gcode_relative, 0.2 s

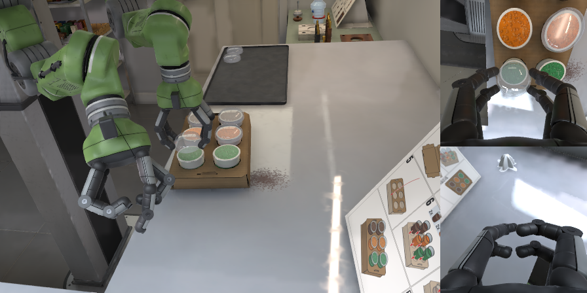R 411 -528 181, 35 -61 -71, -87 -50 0, 0, tips 0 0 147, 18 11 108, -18 11 108, -18 -11 108. L 388 -205 105, 0 0 -100, 100 10 0, 49, tips 18 33 146, 18 -32 146, -18 -33 146, -18 33 146. Base. Camera 618 -856 545, -20 80 -56, 98 17 -9

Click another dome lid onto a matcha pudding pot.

T2 G91 G1 X-2.1 Y-0.7 Z-1.2 A0.4 B-2.8 C0.0 S46.4
T2 M100 (thumb) 0.2 4.8 0.8
T2 M100 (index) 0.0 -5.1 1.0
T2 M100 (middle) 0.0 -5.0 1.1
T2 M100 (ring) 0.0 4.9 1.2
